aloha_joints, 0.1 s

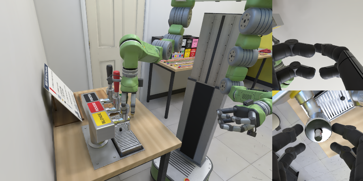R joints -15 32 42 33 129 136 -79, 627 -56 243, 0 0 -100, -73 -68 0, 45, tips 18 -30 147, 18 30 147, -18 30 147, -18 -30 147. L joints 40 -8 -5 124 93 -80 -151, 522 282 293, 92 -36 -16, 40 85 35, 0, tips 0 0 147, 18 -11 108, -18 -11 108, -18 11 108. Torso joints 832. Base. Camera 1010 352 605, -64 -62 -45, -71 70 4
[0.697, -0.137, -0.090, 2.160, 1.615, -1.390, -2.631, 0.00, 0.000, 0.000, 0.147, 0.018, -0.011, 0.108, -0.018, -0.011, 0.108, -0.018, 0.011, 0.108, -0.253, 0.556, 0.725, 0.584, 2.250, 2.372, -1.387, 0.35, 0.018, -0.030, 0.147, 0.018, 0.030, 0.147, -0.018, 0.030, 0.147, -0.018, -0.030, 0.147, 0.832, 0.000, 0.000, 0.000]

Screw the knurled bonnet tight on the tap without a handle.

[0.696, -0.135, -0.096, 2.160, 1.616, -1.388, -2.636, 0.00, 0.000, 0.000, 0.147, 0.018, -0.012, 0.109, -0.018, -0.012, 0.108, -0.018, 0.011, 0.109, -0.242, 0.497, 0.858, 0.481, 2.285, 2.320, -1.868, 0.36, 0.018, -0.030, 0.147, 0.018, 0.030, 0.147, -0.018, 0.031, 0.147, -0.018, -0.030, 0.147, 0.834, 0.000, 0.000, 0.000]
